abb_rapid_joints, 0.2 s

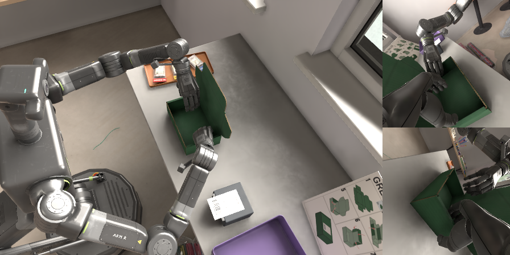R joints 72 36 -49 90 82 -63 -61, 627 -113 808, 47 9 -88, -2 100 9, 38, tips 15 21 124, 21 73 125, 4 74 125, -13 74 121, -27 76 109. L joints 89 19 -49 64 91 -93 -51, 608 71 873, 0 0 -100, 4 100 0, 65, tips 15 -7 125, 21 -87 125, 4 -87 126, -12 -87 121, -27 -89 109. Torso joints 147. Base. Camera 350 -543 1817, 21 45 -87, 91 -41 1
T_ROB_R: MoveAbsJ [72.2,36.5,-49.1,89.7,82.3,-62.7,-60.8], vmax, fine, tool0;
T_ROB_R: g_MoveTo 37.5;
T_ROB_R: Set_thumb [14.8,20.9,124.3];
T_ROB_R: Set_index [20.9,73.2,125.2];
T_ROB_R: Set_middle [4.4,73.6,124.9];
T_ROB_R: Set_ring [-12.8,73.8,121.3];
T_ROB_R: Set_little [-27.5,75.9,109.1];
T_ROB_L: MoveAbsJ [89.2,18.9,-49.2,64.0,90.8,-93.0,-51.0], vmax, fine, tool0;
T_ROB_L: g_MoveTo 65.3;
T_ROB_L: Set_thumb [14.9,-6.6,124.6];
T_ROB_L: Set_index [20.6,-86.8,125.2];
T_ROB_L: Set_middle [3.9,-87.0,125.7];
T_ROB_L: Set_ring [-12.2,-87.0,121.3];
T_ROB_L: Set_little [-27.5,-89.4,109.2];
Set_torso [147.0];
Set_base [0.0,0.0,0.0];

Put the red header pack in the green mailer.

T_ROB_R: MoveAbsJ [79.0,33.7,-50.2,84.6,86.2,-73.2,-54.8], vmax, fine, tool0;
T_ROB_R: g_MoveTo 37.7;
T_ROB_R: Set_thumb [14.9,20.7,124.3];
T_ROB_R: Set_index [20.9,73.5,125.2];
T_ROB_R: Set_middle [4.3,74.2,124.9];
T_ROB_R: Set_ring [-12.8,73.6,121.3];
T_ROB_R: Set_little [-27.5,75.8,109.1];
T_ROB_L: MoveAbsJ [87.2,24.5,-47.7,70.3,89.4,-91.1,-43.8], vmax, fine, tool0;
T_ROB_L: g_MoveTo 65.7;
T_ROB_L: Set_thumb [15.0,-6.1,124.5];
T_ROB_L: Set_index [20.6,-87.0,125.2];
T_ROB_L: Set_middle [3.9,-86.0,125.6];
T_ROB_L: Set_ring [-12.1,-87.1,121.3];
T_ROB_L: Set_little [-27.5,-89.4,109.4];
